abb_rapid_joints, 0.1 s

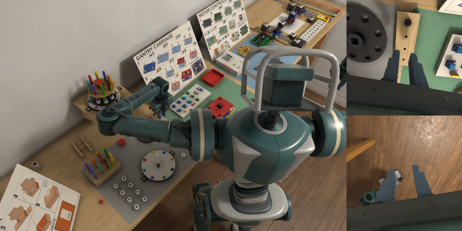R joints 100 73 -102 77 -86 88 -159, 458 -521 975, 0 1 -100, -30 -95 -1, 30. L joints 93 81 -105 122 83 -80 -98, 354 353 910, 0 1 -100, 64 -77 -1, 18. Torso joints 401. Base. Camera -473 318 1946, 62 -2 -78, -3 -100 0
T_ROB_R: MoveAbsJ [99.8,73.3,-101.8,77.0,-86.2,88.3,-159.0], vmax, fine, tool0;
T_ROB_R: g_MoveTo 30.4;
T_ROB_L: MoveAbsJ [93.2,80.7,-105.2,121.8,83.5,-79.7,-98.4], vmax, fine, tool0;
T_ROB_L: g_MoveTo 17.8;
Set_torso [400.9];
Set_base [0.0,0.0,0.0];

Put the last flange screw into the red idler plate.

T_ROB_L: MoveAbsJ [92.8,80.5,-104.7,121.2,83.6,-79.9,-91.7], vmax, fine, tool0;
Set_base [0.0,0.1,0.0];
